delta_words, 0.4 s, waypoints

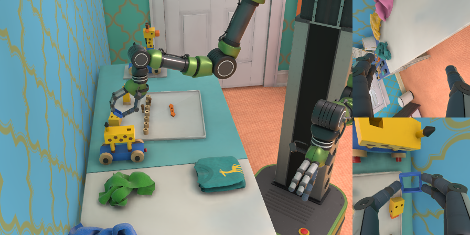R -257 875 1353, -64 73 -22, -72 -68 -14, 35, tips 0 -27 145, 12 26 146, -12 26 146. L 328 851 854, -45 66 -59, 40 75 53, 126, tips 0 75 145, 12 -74 147, -12 -74 147. Base. Camera 1029, -2 56 83, 100 4 0

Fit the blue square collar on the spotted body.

R right 11 up 12 near 22 tipnear 16 cw 20 tipright 11 close 15t500508498i500494499m500494499 L right 0 B500500500
